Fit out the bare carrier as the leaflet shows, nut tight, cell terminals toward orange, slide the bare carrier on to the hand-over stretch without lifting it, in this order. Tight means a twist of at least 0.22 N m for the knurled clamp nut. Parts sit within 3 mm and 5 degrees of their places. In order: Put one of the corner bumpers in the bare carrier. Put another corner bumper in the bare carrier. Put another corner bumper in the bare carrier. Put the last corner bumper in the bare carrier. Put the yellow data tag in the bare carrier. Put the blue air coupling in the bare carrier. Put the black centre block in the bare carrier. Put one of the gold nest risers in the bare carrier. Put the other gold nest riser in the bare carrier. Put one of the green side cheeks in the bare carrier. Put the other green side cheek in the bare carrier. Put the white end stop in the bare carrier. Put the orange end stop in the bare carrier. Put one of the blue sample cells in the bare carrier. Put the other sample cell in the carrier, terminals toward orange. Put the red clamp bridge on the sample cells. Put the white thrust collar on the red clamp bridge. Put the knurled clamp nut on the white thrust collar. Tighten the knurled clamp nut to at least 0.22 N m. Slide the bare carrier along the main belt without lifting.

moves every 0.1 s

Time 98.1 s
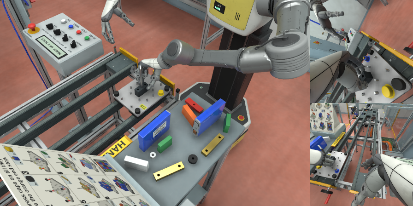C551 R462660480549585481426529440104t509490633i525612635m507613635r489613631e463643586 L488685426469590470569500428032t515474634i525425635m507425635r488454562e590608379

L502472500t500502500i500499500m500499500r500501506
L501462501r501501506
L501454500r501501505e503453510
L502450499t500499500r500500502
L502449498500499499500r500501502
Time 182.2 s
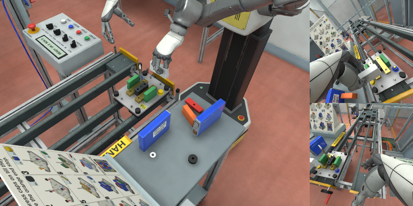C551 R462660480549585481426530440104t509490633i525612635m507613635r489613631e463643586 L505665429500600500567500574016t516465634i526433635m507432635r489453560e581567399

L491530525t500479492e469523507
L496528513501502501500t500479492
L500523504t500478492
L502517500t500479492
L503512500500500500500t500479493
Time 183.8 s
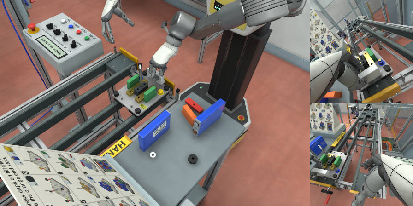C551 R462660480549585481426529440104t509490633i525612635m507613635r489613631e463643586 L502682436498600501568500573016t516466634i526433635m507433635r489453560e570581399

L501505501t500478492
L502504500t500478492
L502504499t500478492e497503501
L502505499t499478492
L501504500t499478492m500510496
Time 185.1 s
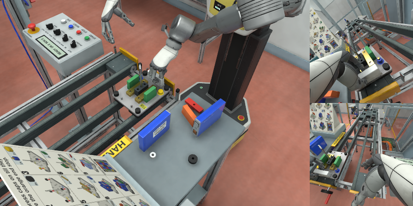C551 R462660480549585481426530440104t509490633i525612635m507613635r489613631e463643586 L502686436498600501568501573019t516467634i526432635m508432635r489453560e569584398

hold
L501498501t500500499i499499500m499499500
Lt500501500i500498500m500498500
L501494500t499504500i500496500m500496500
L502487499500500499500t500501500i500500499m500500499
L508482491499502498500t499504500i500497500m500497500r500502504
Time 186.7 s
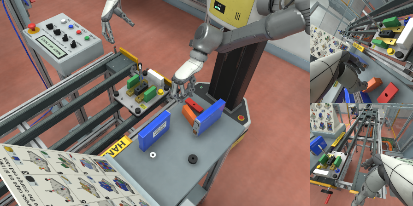C551 R462660480549585481426529440104t509490633i525612635m507613635r489613631e463643586 L528677399517594470587500550032t515473634i526425635m507425635r489457571e601578384

L516512482495504497500e517523486
L510510489496503498500e509518491
L505510495
L502506499
hold
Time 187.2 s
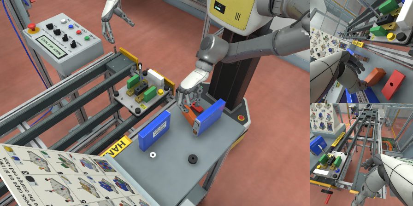C551 R462660480549585481426529440104t509490633i525612635m507613635r489613631e463643586 L533683393519591464589500545032t515473634i526425635m507425635r489457571e606586379

L501500501
hold
hold
L501503500
L500510500
L500514500
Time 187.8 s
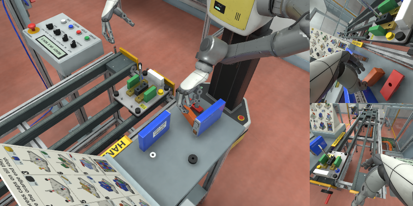C551 R462660480549585481426529440104t509490633i525612635m507613635r489613631e463643586 L533685393519591464589500546032t515473634i526425635m507425635r489457571e605587379

L501514500
L502512501
L502511501
L501509500
L501507500
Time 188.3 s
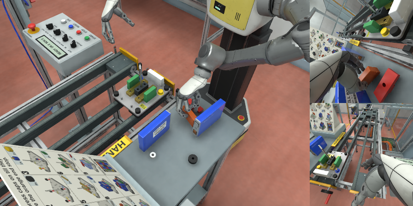C551 R462660480549585481426529440104t509490633i525612635m507613635r489613631e463643586 L533692393519591464589500546032t515473634i526425635m507425635r489457571e603593378

L501505500
hold
hold
Lt500501500
Lt500497500i500504500m500504500
hold
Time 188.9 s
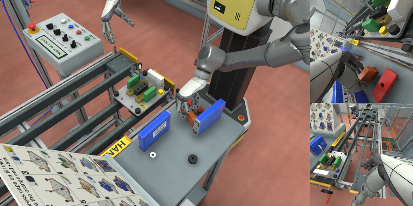C551 R462660480549585481426529440104t509490633i525612635m507613635r489613631e463643586 L533693393519591464589500546029t515472634i526427635m507427635r489457571e603594377

Li500505500m500504500
Lt500497500i500505500m500504500
Li500505500m500504500
Lt500497500i500505500m500504500
Lt500497500i499500500m500505500
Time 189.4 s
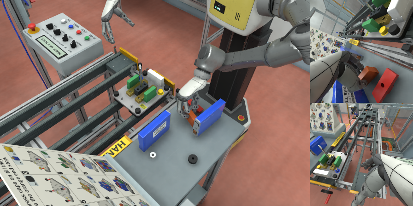C551 R462660480549585481426529440104t509490633i525612635m507613635r489613631e463643586 L532693393519591464589500546020t515469634i526433636m507433635r489457571e603594377

Lt500502500m500505500
Lt500495499i499504499m499502499
Lt501485496i499509498m499505497r500500498
Lt502475492i499512496m499508495r500500497
Lt502476492i498511496m500509495r500500497
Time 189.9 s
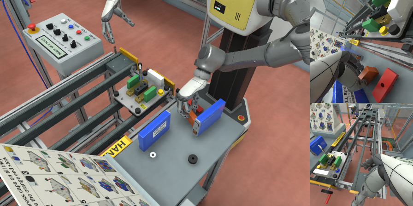C551 R462660480549585481426529440104t509490633i525612635m507613635r489613631e463643586 L533693393519591464589500546017t516467634i526435635m507434635r489456569e603594377

Lt502477492i498512496m500510496r500500497
L500494501t502477492r500500497
L498486501500499500500t502477492r500500497e497489504
L490479502500498500500t502478493i498513496r500499497e492483507
L481474505500497500500t502478492m499511495r500499497e485481510
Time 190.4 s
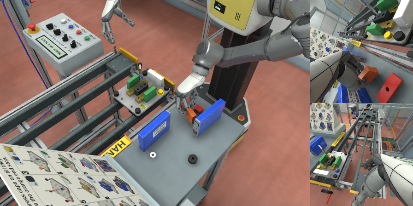C551 R462660480549585481426529440104t509490633i525612635m507613635r489613631e463643586 L529687394519591464588500547016t516467634i525435636m507434635r489456564e602590379

L472471507500496500500t502478492r500499497e477480514
L466467508500495500500t502477492e472478518
L463466508500494500500t502477492r500499498e471479520
L462466509500494501500t502477492e471481521
L461469509499494501500t502478492i498513495r500498499e468485522
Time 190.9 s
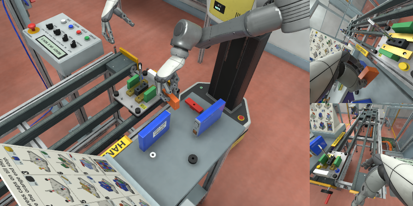C551 R462660480549585481426530440104t509490633i525612635m507613635r489613631e463643586 L510670398523592467583500556016t516467634i525435636m507434635r489454561e589578388

L458474509499494500500t502478492e465490524
L455486509500494500500t502478492e460500525
L453499510500494501500t502477493e456510525
L454509510499493501500t502477493m499510496
L456516509499493501500t502477493
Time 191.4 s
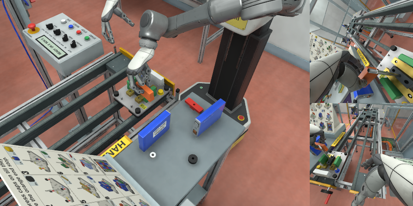C551 R462660480549585481426529440104t509490633i525612635m507613635r489613631e463642586 L485668404528591470575499566016t516467634i525435635m507435635r489453560e567579402

L460519508499494501500t502477492
L464518508499495501500t502477492
L472517506500496501500t502477492
L480515504t502477492
L489512501499499502500t502477492
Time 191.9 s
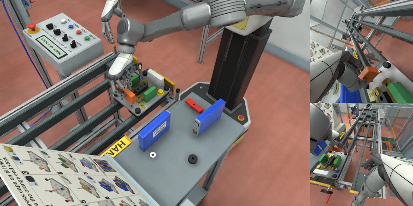C551 R462660480549585481426529440104t509490633i525612635m507613635r489613631e463642586 L469678408530591473569499572016t516467634i525435635m507434635r489453560e551593413

L497510500t502477492e492511506
L501507500t502477492e496507503
Lt502477492e498503502
Lt501477492
Lt501477492
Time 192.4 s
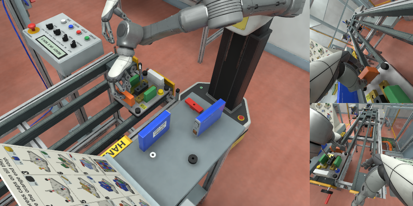C551 R462660480549585481426529440104t509490633i525612635m507613635r489613631e463642586 L468680408529592472569500572016t516467634i525435635m507434635r489453560e550594415

Lt501477492
L502499499t501477492
Lt501477492
L503499498t501477492
Lt501477492
Lt501477492
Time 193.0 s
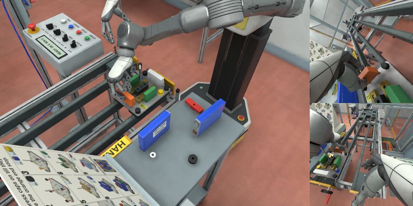C551 R462660480549585481426529440104t509490633i525612635m507613635r489613631e463643586 L468681407529592472569500572016t516467634i525435635m507434635r489453560e550595414

Lt501477492
Lt501477492
L501499501t501477492
L501500501t501477492
L501502501t501477492
L501503500500501500500t501477492
L501504500t501477492
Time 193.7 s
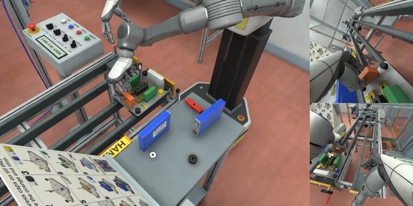C551 R462660480549585481426529440104t509490633i525612635m507613635r489613631e463643586 L468682407529591472570500572016t516467634i525435635m507434635r489453560e550595414

L501504500t501477492
L502505501t501477492
L502505501t501477492
L502505500t501477492
L502504500t501477492
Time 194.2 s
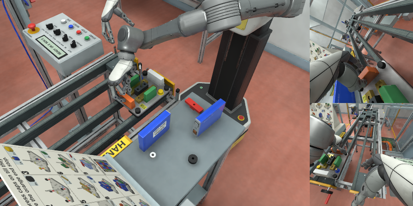C551 R462660480549585481426529440104t509490633i525612635m507613635r489613631e463643586 L468685408529591472570500572016t516467634i525435635m507434635r489453560e549598414

L502503500t501477492
L501501500t501477492
Lt501477492
Lt501477492
Lt501477492
Lt500487496i499507498m500505498
L502499500t500499500i500501500m500501500
Lt500501500i500499500m500499500
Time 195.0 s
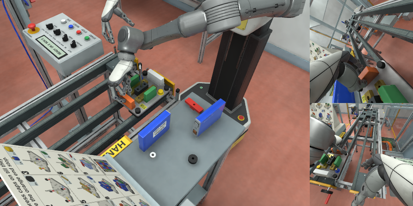C551 R462660480549585481426530440104t509490633i525612635m507613635r489613631e463643586 L468686408529591472570500572018t515469634i525434636m507434635r489453560e549598414

L502499500
Li500499500m500499500
L502498500t500501500i500499500m500499500
L502495499t499504500i500495500m500495500
L502488499t499505500i500492500m500493500r500502505
L506481498501502501500t500502500i500496500m500496500
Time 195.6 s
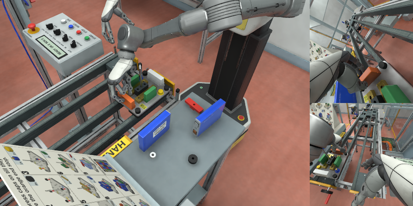C551 R462660480549585481426530440104t509490633i525612635m507613635r489613631e463643586 L468683407529592472570500571030t515474634i525427636m507427635r489454563e549597414

L514477496502507502500t500503500i500496500m500496500r500501506
L522475493504512503500t500503500i500496500m500496500r500501505e529476475
L528476491505515503500t500502500r500501505e538476469
L530478490506516504500e543481467
L530480490507516504500r500501502
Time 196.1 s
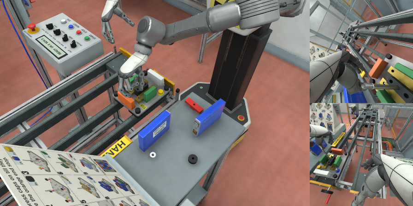C551 R462660480549585481426529440104t509490633i525612635m507613635r489613631e463643586 L480671403516595473585501552037t514476634i526423636m507423635r489456570e567584400

L531483490507517503500
L530486489507517502500
L530490489507517502500
L530494489507517502500
L531497489507517502500e544500483
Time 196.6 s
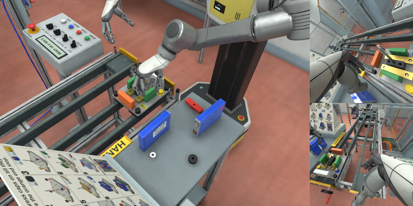C551 R462660480549585481426529440104t509490633i525612635m507613635r489613631e463643586 L495665398504598481597500523037t514476634i526423636m507423635r489457571e593582385

L530499488508517501500
L530500489508517500500
L529500489508517500500
L529500489507517500500
L529500489507517499500
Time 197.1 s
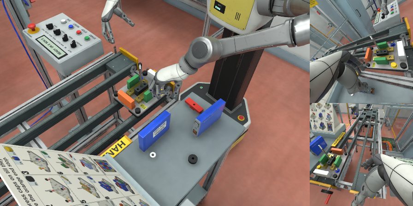C551 R462660480549585481426529440104t509490633i525612635m507613635r489613631e463643586 L510665393500600493600500491037t514476634i526423636m507423635r489457571e614579380

L529500488507516499500
L527499488507516499500
L527499489507516498500
L528500491507517497500e519526489
L529500490507518497500e515526490
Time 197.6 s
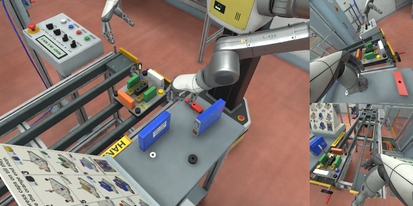C551 R462660480549585481426529440104t509490633i525612635m507613635r489613631e463643586 L524666387502600505592500461037t514476634i526423636m507423635r489457571e626582378

L528499490507518496500
L527499491507517496500
L527499491507517495500
L526499491506517495500
L524500492506516496500
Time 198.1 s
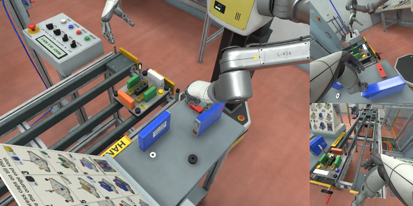C551 R462660480549585481426529440104t509490633i525612635m507613635r489613631e463643586 L538665382511598514575500434037t514476634i525423636m507423635r489457571e631591375

L521501493505513496500
L517503495504510496500
L511505497502507497500e491503499
L505508499501504498500
L502507500
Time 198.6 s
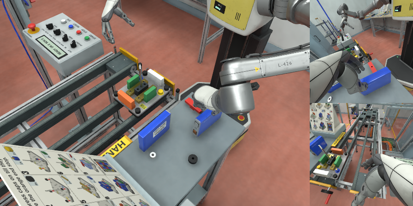C551 R462660480549585481426529440104t509490633i525612635m507613635r489613631e463643586 L545668380518597516566501425037t514476634i526423636m507423635r489457571e629594374

L502504500
hold
hold
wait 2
L500499501
L499499502
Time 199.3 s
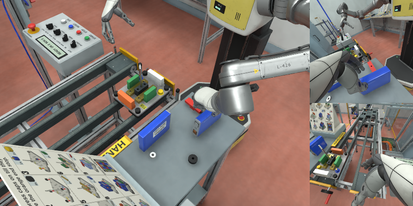C551 R462660480549585481426529440104t509490633i525612635m507613635r489613631e463643586 L545669379518597516566500425037t514476634i526423636m507423635r489457571e629595374

hold
L500499502
hold
hold
L501506501
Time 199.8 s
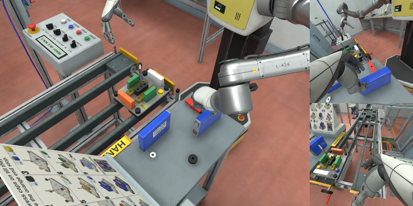C551 R462660480549585481426529440104t509490633i525612635m507613635r489613631e463643586 L544669380518597516566500425037t514476634i526423636m507423635r489457571e629595374

L501512502
L501518501
L501520501
L501520501
L501518501
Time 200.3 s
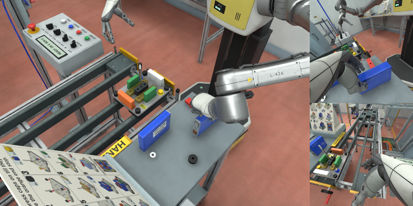C551 R462660480549585481426529440104t509490633i525612635m507613635r489613631e463643586 L544678380518597517566500425037t514476634i526423636m507423635r489457571e627599373

L501512501499499500500e494504499
L501508501e494500500
Le496501500
hold
hold
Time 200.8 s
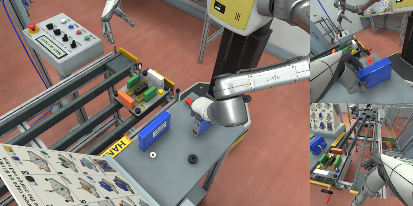C551 R462660480549585481426529440104t509490633i525612635m507613635r489613631e463643586 L544682380518597516566500425037t514476634i526423636m507423635r489457571e626600373

Lt500498500i500503500m500502500
Lt501495500i500506500m500505500
Li500506500m500505500
Lt501495500i500506500m500505500
Lt501496500i500506500m500505500
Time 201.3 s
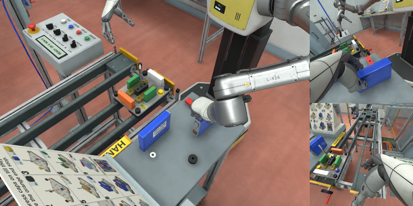C551 R462660480549585481426529440104t509490633i525612635m507613635r489613631e463643586 L544682380518597516566500425025t515471634i526430636m507429635r489457571e626600373

Lt500501500i500506500m500505500
Li500501500m500505500
Lt502483496i499509497m499507497r500500499
Lt504465487i497516494m499513493r500500497
Lt506454478i496523490m499520489
